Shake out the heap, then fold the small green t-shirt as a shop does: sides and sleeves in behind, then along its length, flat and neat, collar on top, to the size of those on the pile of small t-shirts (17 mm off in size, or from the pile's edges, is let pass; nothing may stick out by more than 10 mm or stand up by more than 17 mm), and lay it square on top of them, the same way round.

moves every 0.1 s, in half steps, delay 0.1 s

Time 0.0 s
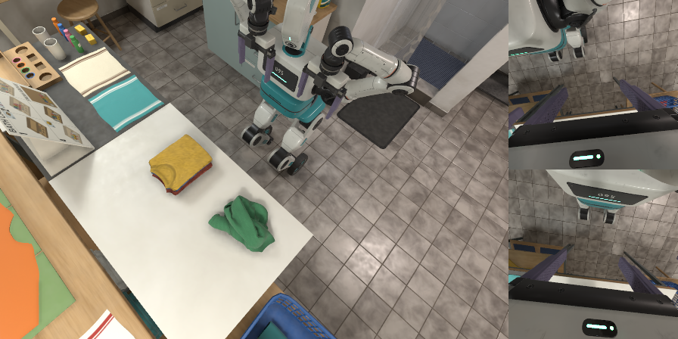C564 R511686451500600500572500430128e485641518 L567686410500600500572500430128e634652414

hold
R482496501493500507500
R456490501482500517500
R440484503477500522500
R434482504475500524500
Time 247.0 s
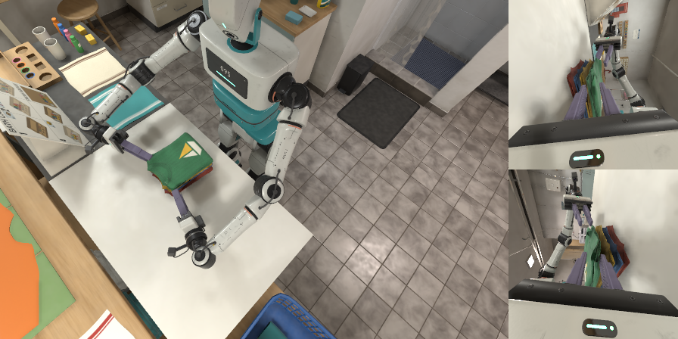C564 R413728370589520459485598514032e395702458 L442728336453520586485402514031e525699331

R500496498
R500494500
R496496501
R492498503
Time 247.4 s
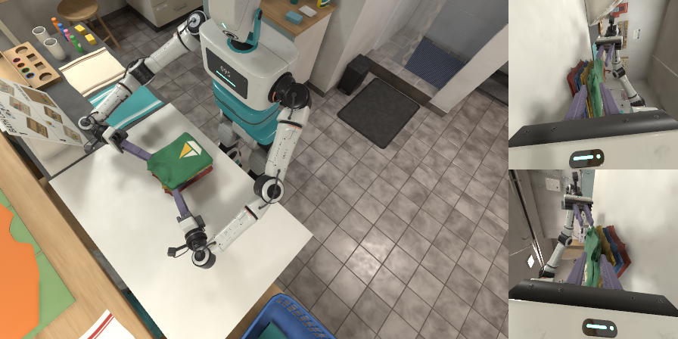C564 R413727370589520459485598514032e395702459 L442728336453519586485402514031e525699331

R481500509
R472500513
R468500515
R468500515
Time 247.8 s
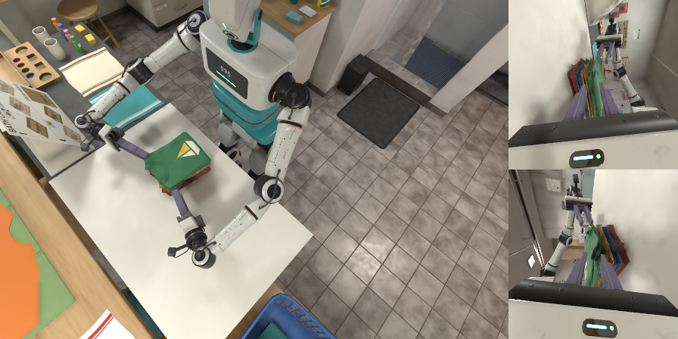C564 R409727372589520459485598514032e394701458 L442728336453520586485402514031e525699331

R468500513
R472500513
R483500509
hold
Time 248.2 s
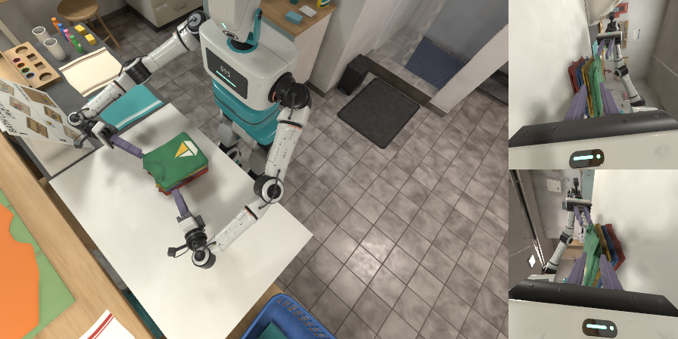C564 R402727375589520459485598514032e394698455 L442728336453520586485402514031e525699331

hold
hold
R487496506 L504494497
R478492514502500502514 L505488495498500498515
R486490514507506507500 L506486499495496493500
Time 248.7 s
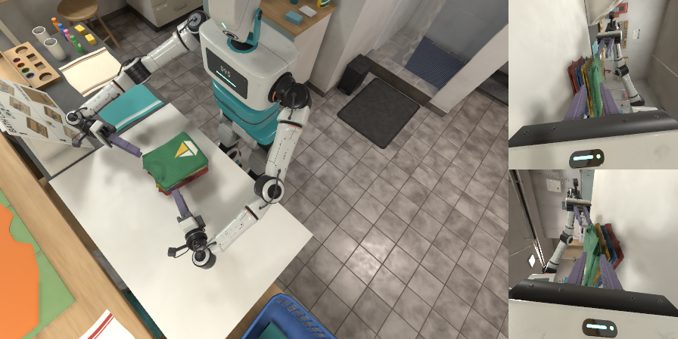C564 R400726376589520459485598514032e394696454 L443727335453520586485402514031e525699331

R500488512512510510500 L507484505490492487500
R508484513516514514519 L510482511487488484529
R510480515519516515500 L510480511485486480500
R509478517521518517514 L510480511484484478516
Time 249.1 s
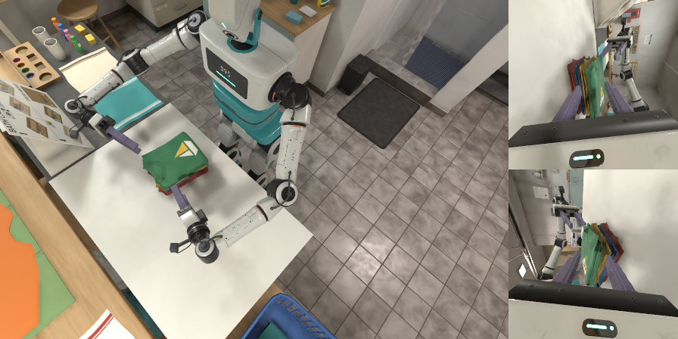C564 R400723378583532455477594526062e390697467 L444723337450532580473406521060e536698328

R509478517521518517500 L510478511484484478500
R509478517519518517514 L512478512485486480515
R509480517519518517500 L514478512485486480500
R513480516519514517504 L512480514483488480504
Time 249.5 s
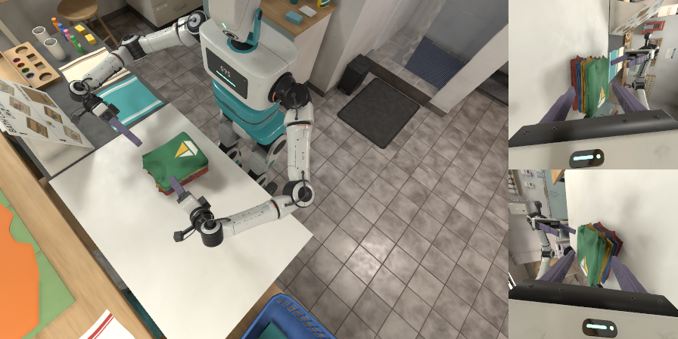C564 R402718382571550450470585544090e386692482 L447719339448550569456415528090e548693325

R520484511518506522500 L509484521479494481500
R526488508516500524505 L506488525475500484504
R529488506516496524500 L504488528475504484500
R530488508516496526504 L505486530475504484504
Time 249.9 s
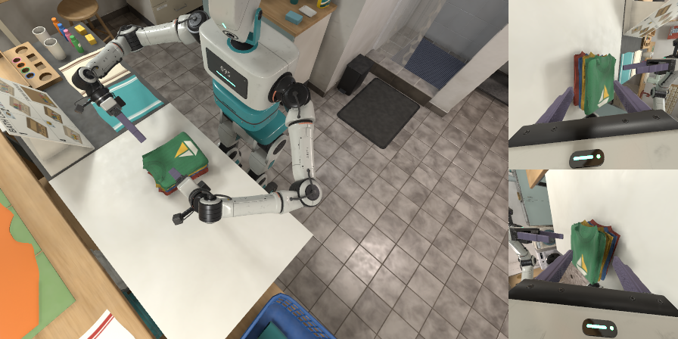C564 R407715385558568455459572556099e384685487 L448715344453568557443428540098e552686323

R529488506514496526500 L507488529475504484500
R530488508514496526504 L507488529475504484505
R528486508516498526500 L506486527475502484500
R526486508516498526505 L506486527473502484504
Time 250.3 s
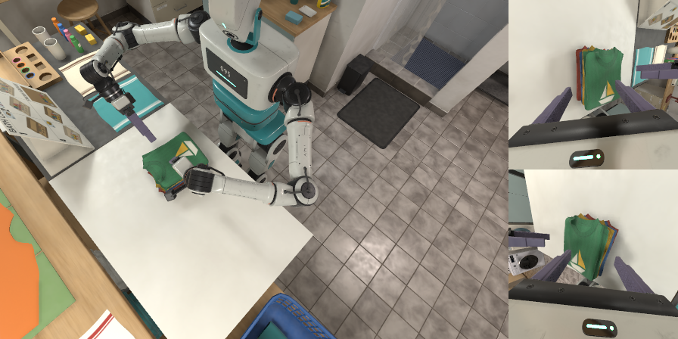C564 R413713386544583465444555562107e383679482 L450712350464583543436445554107e546680321

R527486506516496526500 L506486527473504484500
R527486506514496526504 L506486527475504484504
R526486508514498526500 L506486527475502484500
R521486507513498520500 L506486523480502487500
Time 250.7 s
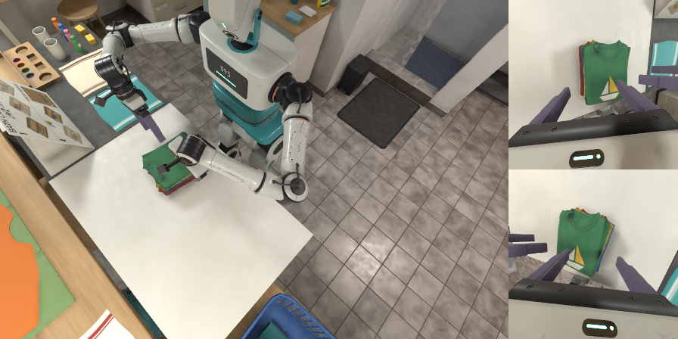C564 R419709388526594476434535566116e382672473 L451709356476594526432465564115e537673321

R513492504508498511500 L504492512489502494500
hold
hold
hold
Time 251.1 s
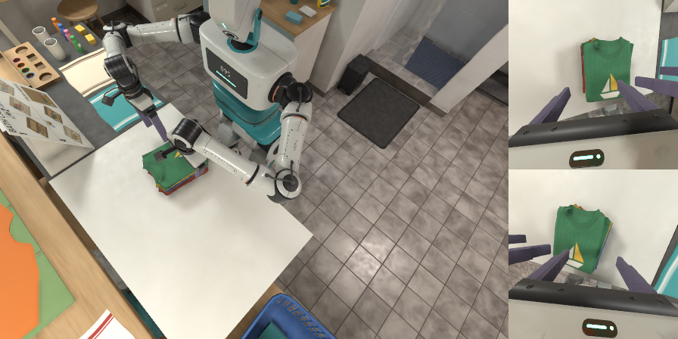C564 R422708388519596481431527567116e383668467 L452708359480596519431473567115e531669321

R486514476500504500503 L508504487502500502500
R472528452500510500506 L516506471505500503500
R471534442500510500500 L521508464505500505500
R471534442500510502505 L519508465505500505500
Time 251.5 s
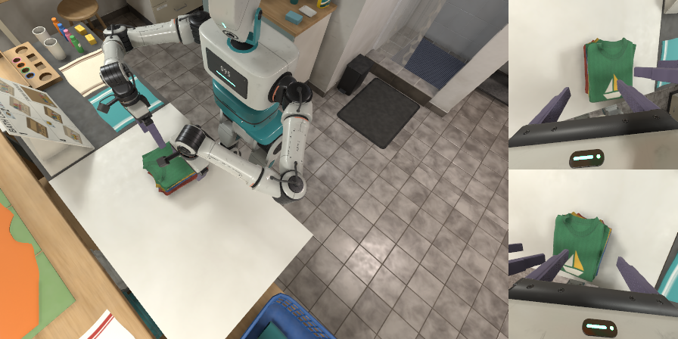C564 R418712382519596481434527570122e383670464 L454709354479595521431470566115e535670321

R469534444500512502500 L519506467505500505500
R472532448500510502500 L517508469
R485530466500506502500 L511506480502500502500
R498526484
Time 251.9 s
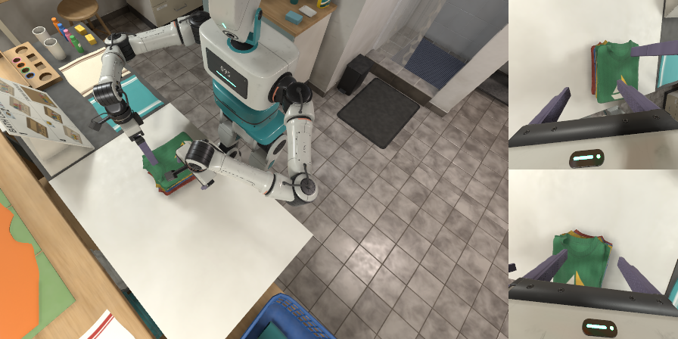C564 R412719370517597481439525575124e386672456 L458710348476594524432466565115e544672320

R503526493 L500498500
R505526495
R505526495
R505524493
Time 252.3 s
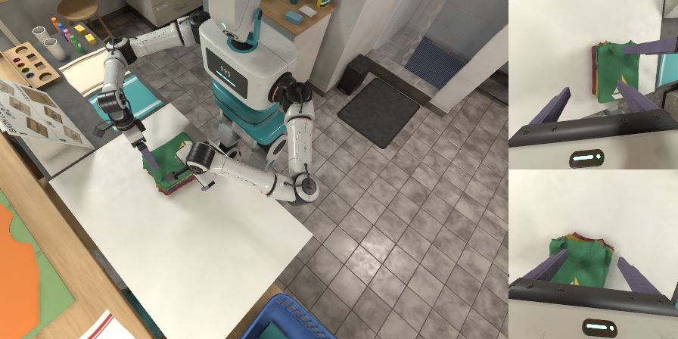C564 R412725369516597480439525575124e387674454 L458710347475594524433466565115e545672320

R507514491
R509504491
R509500491
R507500491
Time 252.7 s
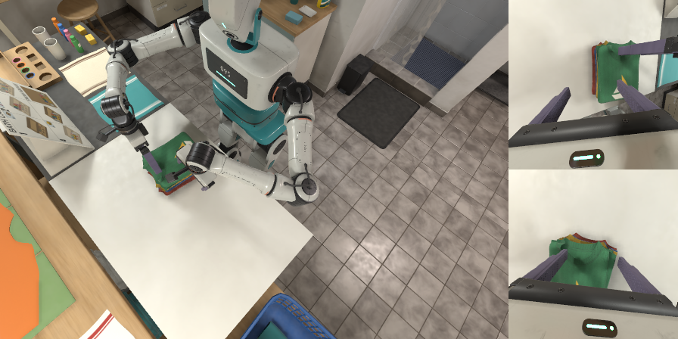C564 R414728367516597480439525575124e388676453 L458710347475594524432466565115e545672320

R507500491
R508500489
R508500489
R509500491
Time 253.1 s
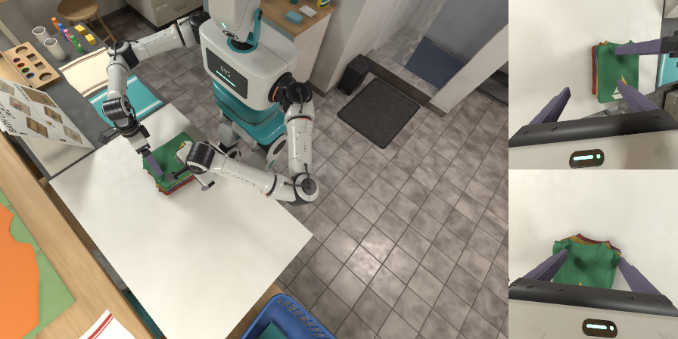C564 R416728364516597480439525575124e388676450 L458710347475594524433466565115e545672320

R509500491
R507500491
R503500493
hold
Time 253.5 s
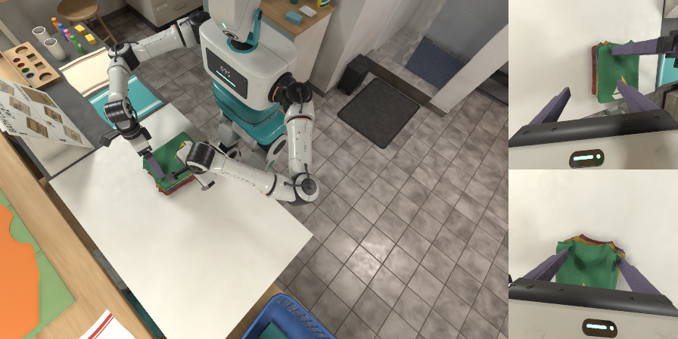C564 R417728362516597480439525575124e389676448 L458710347475594524433466565115e545672320

hold
R495496507
R490492514
R488486516
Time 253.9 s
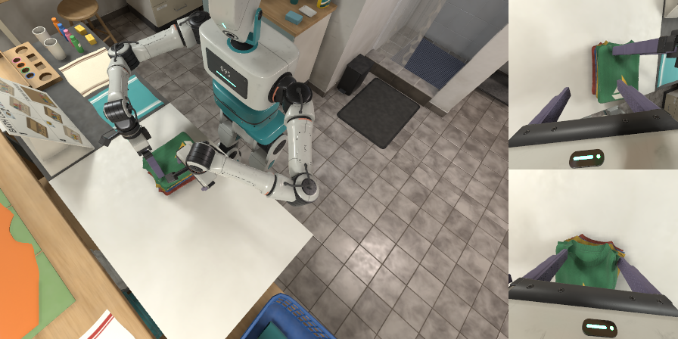C564 R417727363516597480439525575124e389676448 L458710347475594524433466565115e545672320

R486480516
R486478516
R489478518
R500476526500498498500
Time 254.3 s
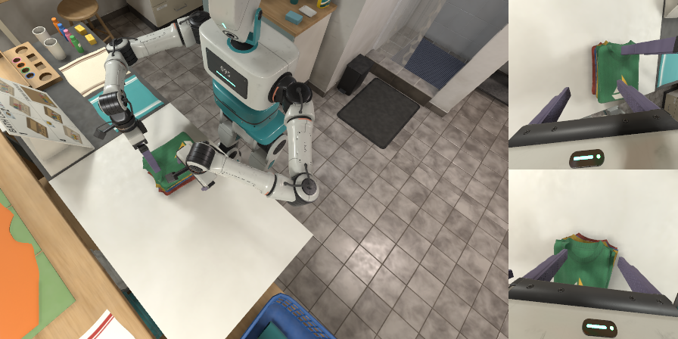C564 R414723367516597480439526575124e388674452 L458710347475594524433466565115e545672320

R510472537500496498500
R515470542500494498500
R515468542500492498500
R514468540502492498500
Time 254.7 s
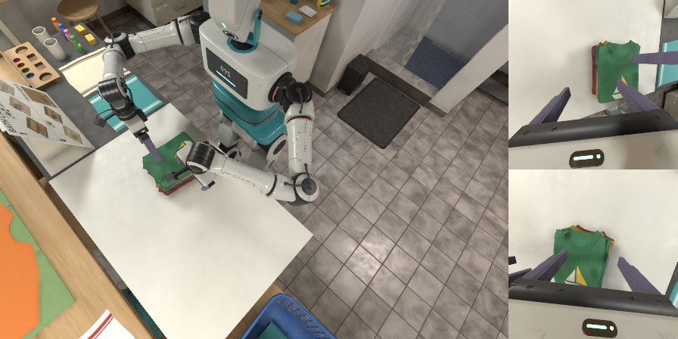C564 R416717375518596480437527573124e385672458 L458710347475594524433466565115e545672320

R514472538502494498500
R508482523
hold
R500500500
